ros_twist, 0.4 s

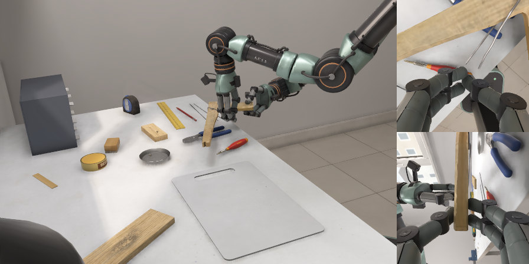R 545 59 843, 21 98 1, -1 1 -100, 9, tips 0 -14 145, 12 12 146, -12 11 146. L 557 193 853, -6 -10 -99, -15 -98 11, 0, tips 0 7 145, 12 -3 146, -12 -4 146. Camera 149 1296 1302, 39 -83 -39, -91 -41 -6

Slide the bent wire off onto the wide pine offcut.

right_twist: {linear: {x: 0.000, y: 0.000, z: 0.000}, angular: {x: 0.00, y: 0.00, z: 0.00}}
right_gripper: {position: 0.000}
right_thumb: {thumb_x: 0.000, thumb_y: 0.000, thumb_z: 0.000}
right_index: {index_x: 0.000, index_y: 0.000, index_z: 0.000}
right_middle: {middle_x: 0.000, middle_y: 0.000, middle_z: 0.000}
left_twist: {linear: {x: 0.021, y: -0.026, z: 0.038}, angular: {x: 0.10, y: -0.04, z: -0.26}}
left_gripper: {position: 0.013}
left_thumb: {thumb_x: 0.000, thumb_y: 0.017, thumb_z: 0.003}
left_index: {index_x: 0.000, index_y: -0.023, index_z: 0.002}
left_middle: {middle_x: 0.000, middle_y: -0.020, middle_z: 0.002}
